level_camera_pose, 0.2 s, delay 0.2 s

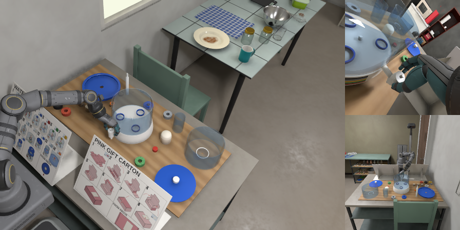R -162 1201 918, -1 100 1, 89 1 -45, 39, tips 13 13 104, 20 64 105, 5 65 106. Base. Camera 1317, 9 75 66, 99 -11 0
R460800480499600501589501455039t500500500i500500500m500500500 B500500500

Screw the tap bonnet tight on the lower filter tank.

R460800479500600500597500524039i500501500
